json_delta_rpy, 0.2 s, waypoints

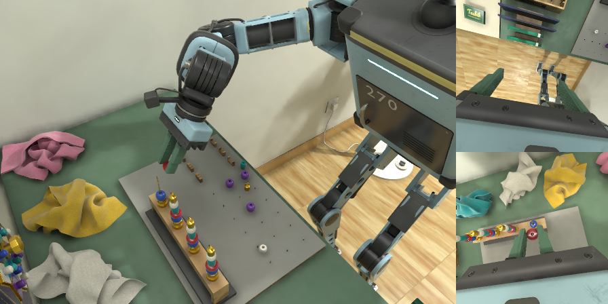R 642 -170 200, 51 0 -86, 0 -100 0, 23. L 356 325 352, 0 0 -100, 0 -100 0, 110. Base. Camera 821 311 743, -40 -57 -72, -82 57 0

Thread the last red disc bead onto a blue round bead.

{"right": {"position": {"x": 5.5, "y": 1.0, "z": 2.0}, "rotation": {"roll": 0.1, "pitch": -0.2, "yaw": 0.1}, "grip": 0.12}, "left": {"position": {"x": 0.0, "y": -0.6, "z": 0.1}}, "base": {"forward": 0.0, "left": -0.2, "turn_left": 0.0}}
